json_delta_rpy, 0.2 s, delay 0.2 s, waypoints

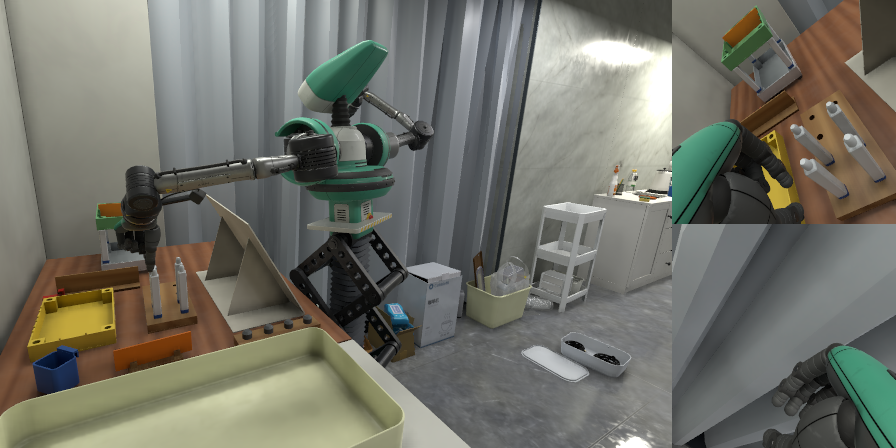R 289 -464 462, 1 0 -100, 91 -40 1, 20, tips 15 29 124, 21 65 126, 4 64 125, -12 65 121, -27 67 109. L 144 641 180, 8 -4 -100, -90 42 -9, 6, tips 15 -31 124, 16 -61 125, 6 -43 74, -10 -40 66, -21 -39 59. Base. Camera -577 1099 479, 47 -85 -25, -87 -50 4

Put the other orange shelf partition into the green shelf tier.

{"right": {"position": {"x": 0.4, "y": -0.5, "z": -0.7}, "rotation": {"roll": -0.2, "pitch": 0.4, "yaw": -0.8}, "thumb": {"thumb_x": -0.8, "thumb_y": -0.3, "thumb_z": -0.8}, "index": {"index_x": 0.0, "index_y": 0.7, "index_z": -0.5}, "middle": {"middle_x": 0.0, "middle_y": 0.1, "middle_z": 0.0}, "ring": {"ring_x": 0.0, "ring_y": 0.1, "ring_z": 0.0}, "little": {"little_x": -0.7, "little_y": -0.7, "little_z": -0.1}}, "left": {"position": {"x": -72.9, "y": 47.2, "z": -54.5}, "rotation": {"roll": 0.1, "pitch": 1.3, "yaw": 0.5}, "grip": 0.06, "thumb": {"thumb_x": 0.0, "thumb_y": -0.7, "thumb_z": 0.0}, "index": {"index_x": -0.2, "index_y": -0.6, "index_z": 0.1}, "middle": {"middle_x": 0.3, "middle_y": 0.0, "middle_z": -0.3}, "ring": {"ring_x": -0.1, "ring_y": 0.0, "ring_z": -0.2}, "little": {"little_x": 0.5, "little_y": -0.2, "little_z": -0.9}}}
